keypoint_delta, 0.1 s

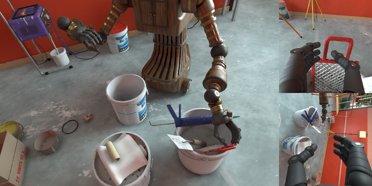R -291 457 838, 77 37 -52, 31 -93 -21, 45, tips 0 -32 145, 23 30 146, 0 30 146, -23 30 146. L 332 804 418, 18 44 -88, -98 -1 -20, 29, tips 0 25 145, 23 -22 146, 0 -22 146, -23 -22 146. Camera 1204, -9 71 70, 99 13 0

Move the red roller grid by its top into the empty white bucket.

R500500500502496499499505501t500500500 L502507485508501501493500498t500495499i500503500m500503500r500503500
